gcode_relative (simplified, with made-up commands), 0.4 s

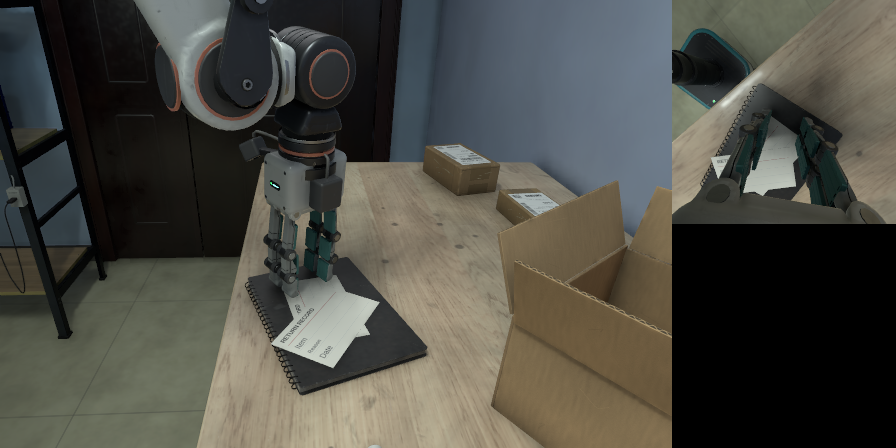R 229 -470 36, 7 3 -100, 47 -88 0, 44. Camera -274 -381 356, 86 -23 -45, -25 -97 2

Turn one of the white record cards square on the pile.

G91 G1 X-7.1 Y-0.3 Z13.9 A0.0 B-0.3 C2.7 S44.3
